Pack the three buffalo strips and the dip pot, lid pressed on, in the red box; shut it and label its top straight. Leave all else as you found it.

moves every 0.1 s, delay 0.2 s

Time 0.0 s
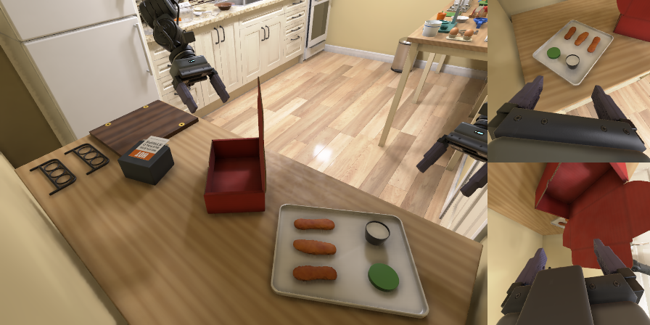C540 R472579405548563439572512569094e436525521 L600606354433565463467518593094e681531440

hold
R500498500 L500497500
R500491500e500491500 L500491500e500491500
R500482500e500482500 L500483500e500482500
R500476500e500477500 L500477500e500477500
R500474500e499477500 L500474500e501476500
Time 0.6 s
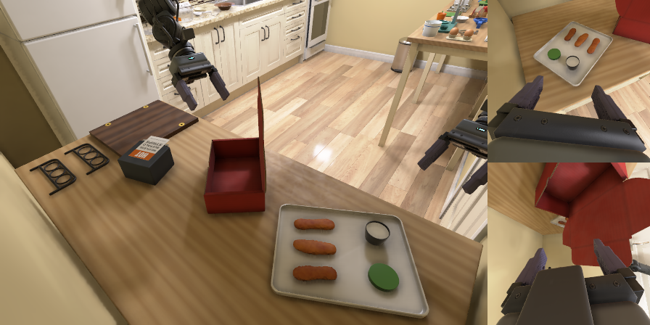C540 R472576405548563439572512569094e436524521 L600603354433565463467518593094e681529440

R500477500e499478500 L500476500e501478500
R500480500e500480500 L500480500e500480500
R500481500e500480500 L500481500e499481500
R500485500e501482500 L500485500e499482500
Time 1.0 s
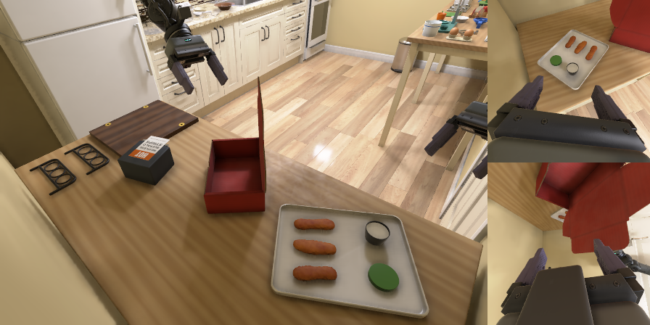C540 R472564405548563439572512569094e435511521 L600591354433565463467518593094e681517440

R500492500e501488500 L500492500e498489499
hold
hold
R500500500
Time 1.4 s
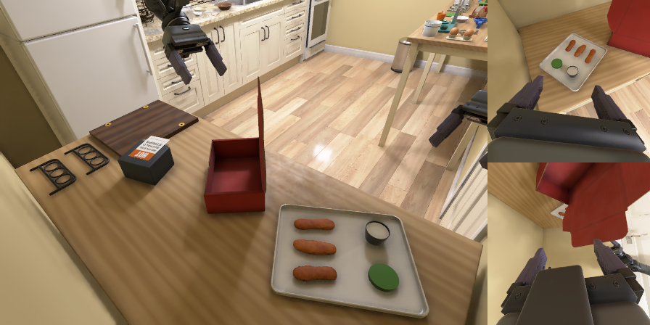C540 R472560405548563439572512569094e436506521 L600587354433565463467518593094e681512440

hold
hold
B503497503
B511491508
B520484514
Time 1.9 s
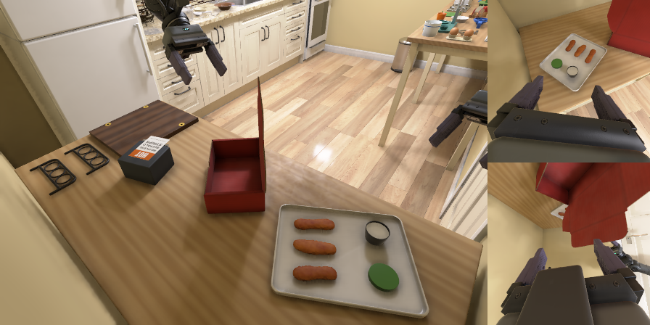C540 R472560405548563439572512569094e435506521 L600587354433565463467518593094e680512440

B529477520
B536472526
B542468530
B547464533
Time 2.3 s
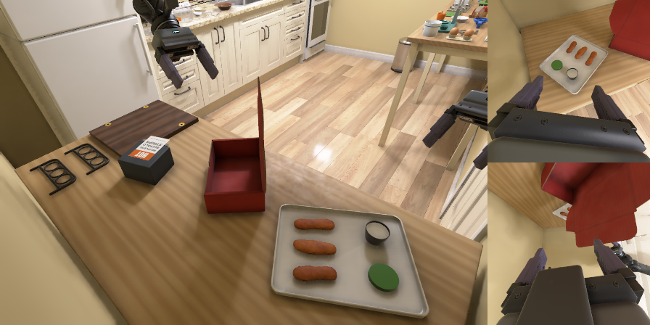C540 R466561399550563441569512572094e425506514 L596587354435565461463518591094e673512443

B550461536
B551461537
B551462536
B548463534
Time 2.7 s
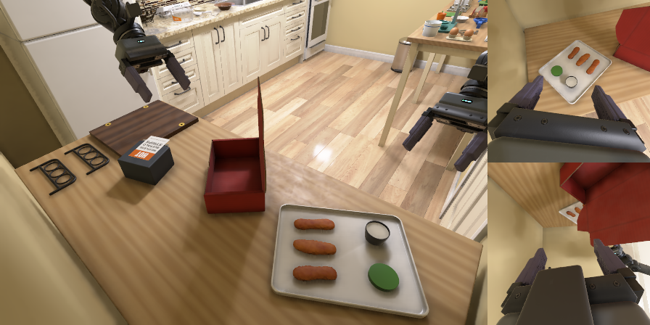C540 R450560384556563446561512578094e399506494 L584587352439565454454518587094e652512448

B544466531
B538470528
B532475523
B524481517
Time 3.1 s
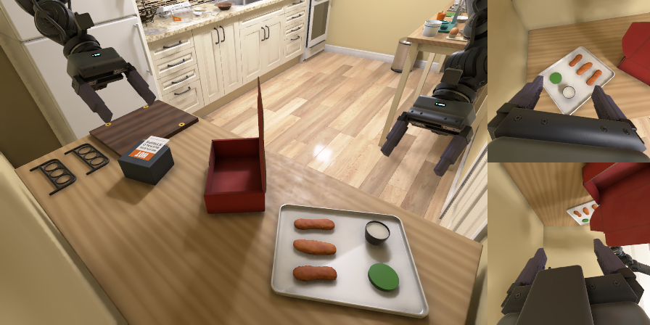C540 R435560364562563453552512585094e369506465 L572587348445565447444518581094e626512451

B515488511
hold
hold
hold
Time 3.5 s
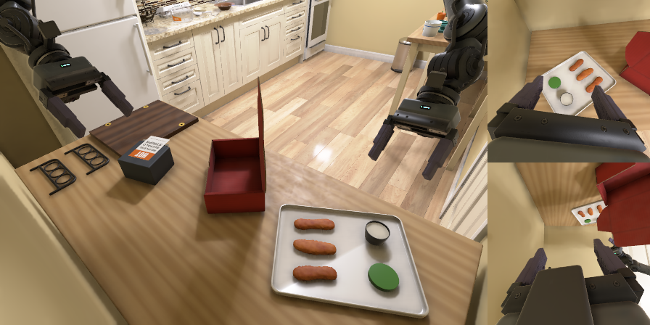C540 R430560355564563456548512587094e361506456 L567587346447564445441518578094e619512452

hold
hold
hold
hold
